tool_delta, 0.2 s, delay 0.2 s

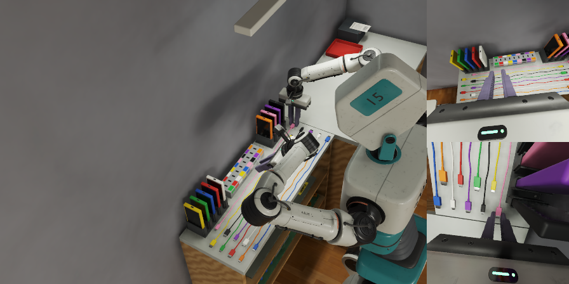R 198 1531 1533, 0 100 0, -84 0 54, 15. L 31 1299 1099, -53 76 36, 55 0 83, 20. Base. Camera 1544, -8 72 69, 99 11 0

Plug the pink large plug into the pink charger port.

R500500475500501500485 L500500500 B500500500
